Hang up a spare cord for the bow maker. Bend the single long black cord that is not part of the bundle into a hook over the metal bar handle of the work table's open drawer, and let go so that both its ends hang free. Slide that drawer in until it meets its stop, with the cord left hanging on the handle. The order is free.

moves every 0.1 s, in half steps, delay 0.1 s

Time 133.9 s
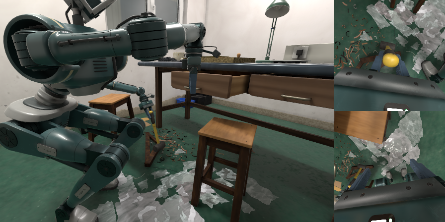C518 R526531412499600500490500400110e489489348 L473604533542585469440500420033e382536528

L488470526e494518478
L490476522e498520480
L494486512e500514486
Le500506494
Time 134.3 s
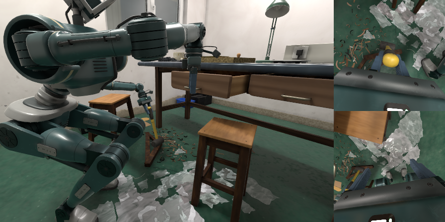C518 R526531412499600500490500400110e489489348 L470598540542585469440501420033e380539524

hold
L500498500498500498500
L500498498
L504508488498496498500
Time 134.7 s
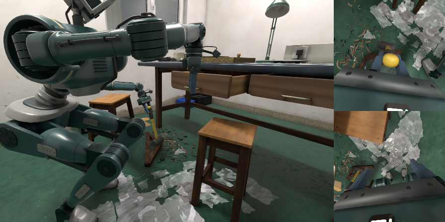C518 R526531412499600500490500400110e489489348 L470598540542585469440501420033e380540523

L506520476500492498500
L509528468498490498500
L509530464498490498500
L511530464498490498500
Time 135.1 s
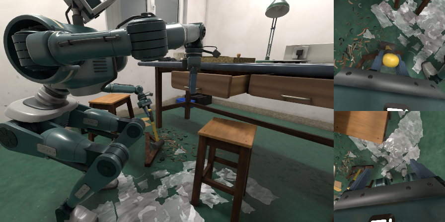C518 R526531412499600500490500400110e489489348 L472603535544585472445502416033e380542520

L511530464498490498500
L509532466498490498500
L505536468498490498500
L500536478498494498500
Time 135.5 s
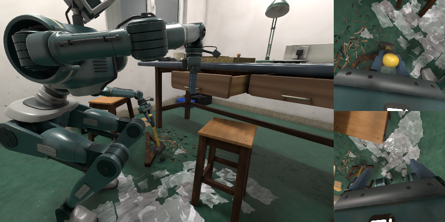C518 R526531412500600500490500400110e489489348 L474611527547585477452502412033e380547514

L496536486498496498500
L496530494
L496524496
L494520500
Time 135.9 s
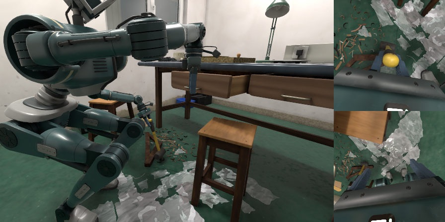C518 R526531412500600500490500400110e489489348 L473618525548585478455502411033e380550510

L494520500
L496520500
L496516500
L498508500
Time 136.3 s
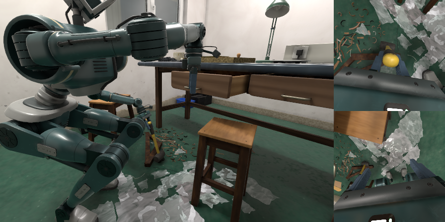C518 R526531412499600500490500400110e489489348 L472624525548585478455502411033e381551509

hold
hold
hold
hold
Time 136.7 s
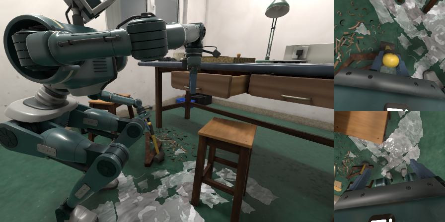C518 R526531412499600500490500400110e489489348 L472625525548585478455502411033e381552509

hold
hold
L500498500
L500500500
L500502500
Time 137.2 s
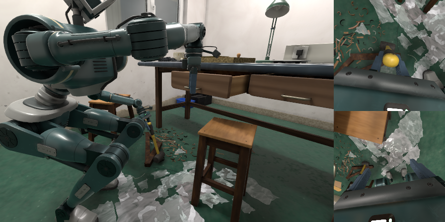C518 R526531412499600500490500400110e489489348 L472625525548585478455502411033e381552509

L500502498500500498500
L500496500
L500496500
hold
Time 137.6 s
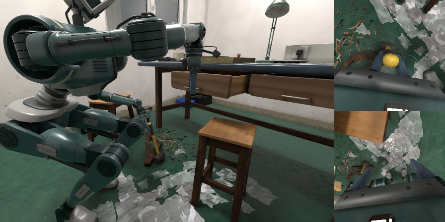C518 R526531412500600500490500400110e489489348 L472625525548585478455502411033e381552509

hold
hold
hold
L502498498
L506498498
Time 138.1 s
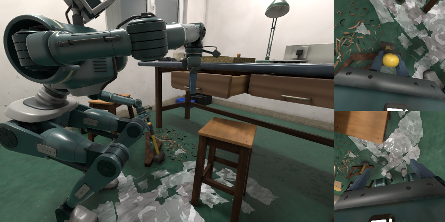C518 R526531412499600500490500400110e489489348 L472625525548585478455502411033e381552509

L508498496
L508498494
L508498494
L508498496
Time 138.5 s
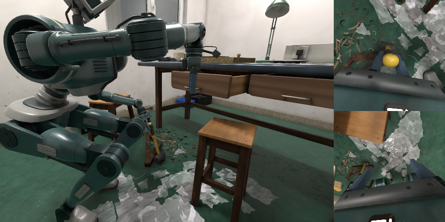C518 R526531412500600500490500400110e489489348 L473625524548585478455503411033e382552509

L508498496
L508498494
L510498494
L508498494
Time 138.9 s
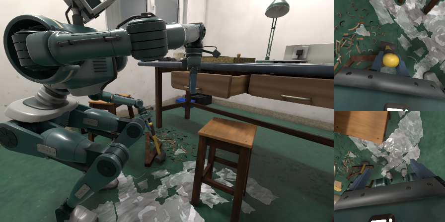C518 R526531412500600500490500400110e489489348 L475625523548585479455503411033e383553509

L508498496
L508498496
L508498494
L508498494
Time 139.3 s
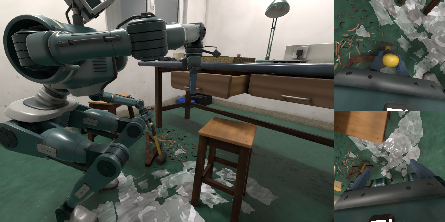C518 R526531412499600500490500400110e489489348 L476625523547585478455502411033e384554509

L508498494
L508500496
L508498496
L508498496498500498500
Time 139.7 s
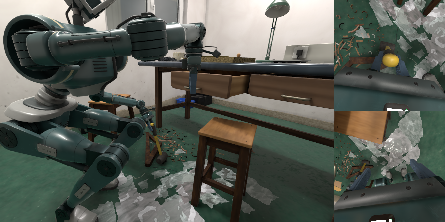C518 R526531412500600500490500400110e489489348 L478625522548585478455502411033e385554509

L508500496
L504498498
L502498498
hold
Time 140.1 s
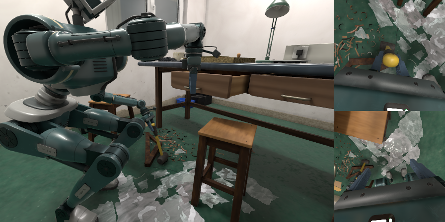C518 R526531412500600500490500400110e489489348 L479625521548585478455502411033e386555509

hold
L500482500
L500464500
L502446502
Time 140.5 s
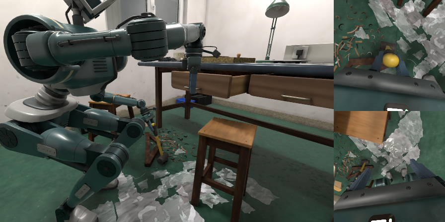C518 R526531412499600500490500400110e489489348 L479624521547585478455502411033e386555509

L502436504
L500424512
L498416520e486478516
L498416530
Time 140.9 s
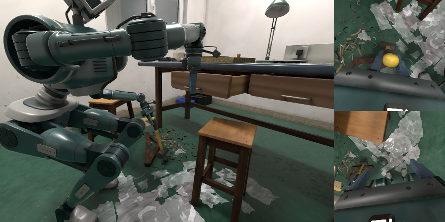C518 R526531412499600500490500400110e489489348 L479611522547585477455501411033e382550513

L497418538
L493422544
L493422544500498496500
L495424544
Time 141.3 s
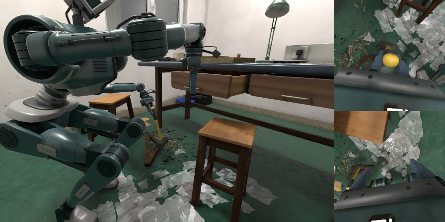C518 R526531412499600500490500400110e489489348 L478593529547585477454501411033e380544519

L495428542
L495438536e508498508
L496454526500500496500e512514496
L500474514e510514494
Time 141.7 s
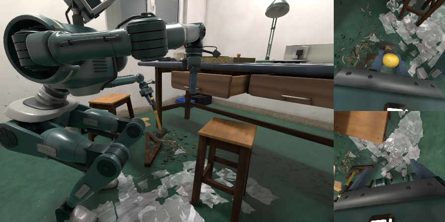C518 R526531412499600500490500400110e489489348 L476578538547585477455501411033e381540523

Le504510494
hold
hold
L500496500
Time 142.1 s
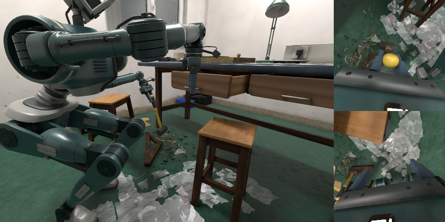C518 R526531412499600500490500400110e489490348 L476575540548585477455502411033e382542523

hold
R500498500 L500494500
R500490500e500488500 L500486500e500488500
R500476500e500476500 L500474500e500476498
R500466500e500466500 L500464500e500466498
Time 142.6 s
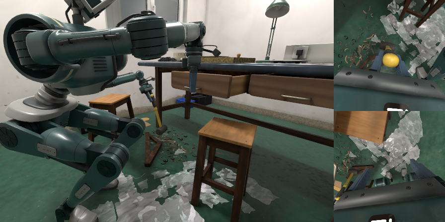C518 R526529412499600500490500400110e489488348 L476573540548585477455502411033e382541523

R500458500e500460500 L500456500e500462500
R500450500e500456500 L500448500e500460502
R500454500e500458500 L500452500e500462500
R500460500e500462500 L500458500e500464498
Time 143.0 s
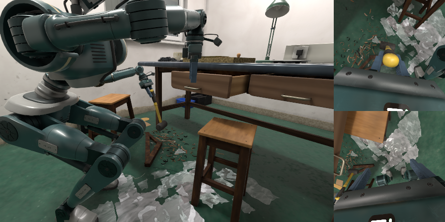C518 R526519412499600500490500400110e489480348 L476563540548585477455502411033e382533523

R500466500e500464500 L500462500e500466496
R500464500e500464500 L500460500e500464496
R500464500e500462498 L500460500e500462496
R500460500e500460498 L500458500e500460498
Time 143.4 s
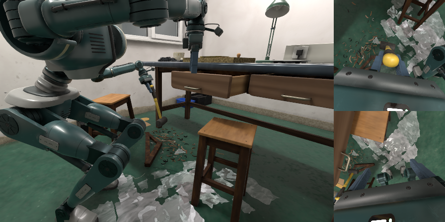C518 R526511412499600500490500400110e489471348 L476555540548585477455502411033e382524523

R500460498e500460500 L500456500e500462498
R500462498e500462500 L500458498e500462498
R500462500e500462500 L500460498e500462498
R500460500e500462500 L500460500e500462498
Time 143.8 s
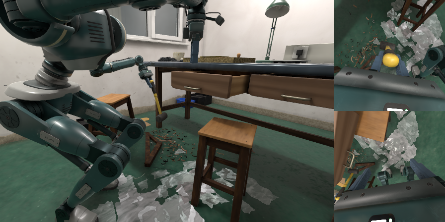C518 R526502412499600500490500400110e489463348 L476547540548585477455502411033e382515523

R498460500e500460500 L500458500e500462498
R498462500e500460500 L500458500e500462498
R500460500e500460500 L500456500e500464498
R500464500e500464500 L500460500e500464498
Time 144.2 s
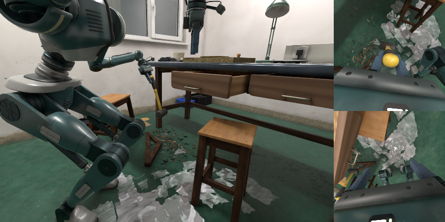C518 R526494412499600500490500400110e489454348 L476538540548585477455502411033e382507523

R500466500e500464500 L500462500e500464498
R500470500e500466498 L500468500e500466496
R500478498e500474498 L500476500e500472494
R500490498 Le500486494
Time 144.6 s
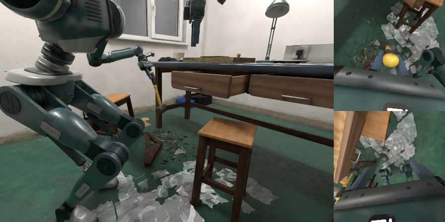C518 R526486412500600500490500400110e489446348 L476531540548585477455502411033e382499523

R500498500
hold
hold
hold
L510466502500510498500
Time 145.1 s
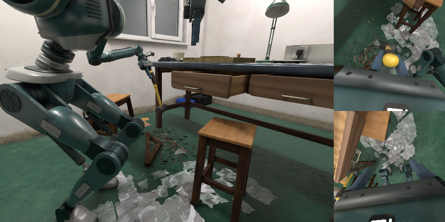C518 R526486412500600500490500400110e489444348 L476530540548585477455502411033e382497523

L522434506500520498500
L530416510500526498500
L532410513500528498500
L532406513500528498500
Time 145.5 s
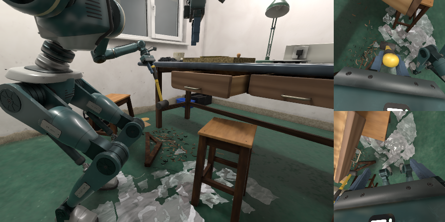C518 R526486412500600500490500400110e489444348 L480519541543585471443501418033e388492532

L532406513500528498500
L532406511500524498500
L532406511500520496500
L530404508500514496500
